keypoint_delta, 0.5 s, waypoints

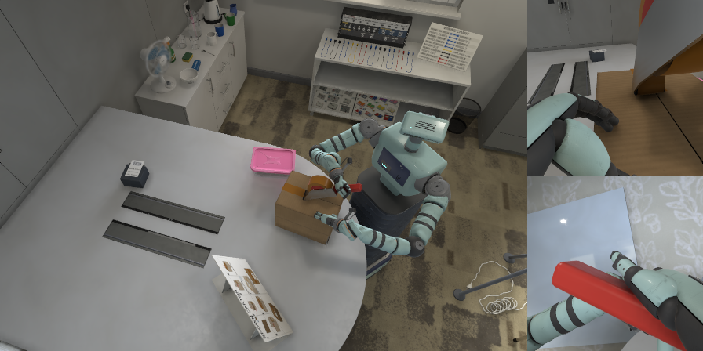R 371 1338 808, 66 39 -64, -52 -37 -77, 0, tips 55 80 66, 18 35 69, 4 37 63. L 271 1463 791, 8 74 67, 99 2 -15, 65, tips 13 0 104, 18 -78 105, 7 -78 105. Base. Camera 2758, -1 82 57, 100 2 0

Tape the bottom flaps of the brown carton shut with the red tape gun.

R565508470501499502501499502t499500501i501500493m500501494 L497506501509499499500503500t500500500i500500500m493499502 B500500500
